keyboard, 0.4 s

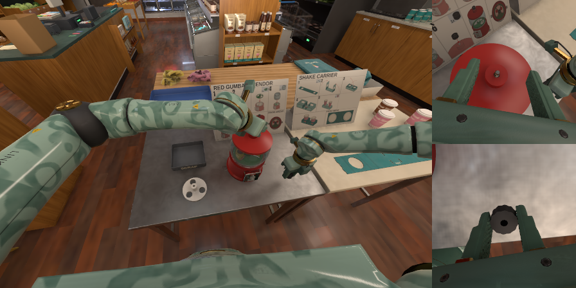R 322 574 301, 0 100 -2, 96 0 27, 31. L 132 332 364, 53 64 56, 73 -1 -68, 60. Base. Camera 634, 0 77 64, 100 0 0

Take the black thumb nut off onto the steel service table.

R> f40 s1 x10
